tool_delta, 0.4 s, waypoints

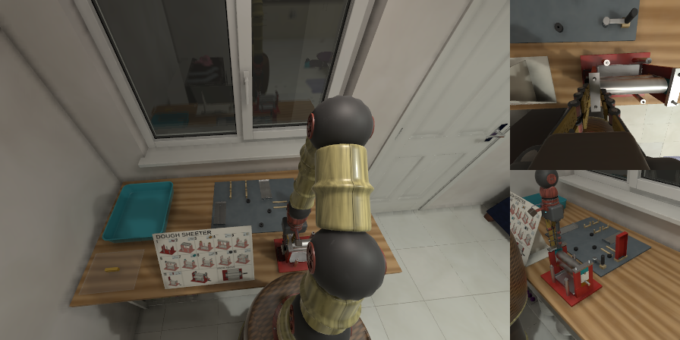R 159 909 391, 1 100 0, 100 -1 9, 21. Base. Camera 1089, 0 74 67, 100 0 0

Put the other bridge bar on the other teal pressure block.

R500500510500500500479 B500500500
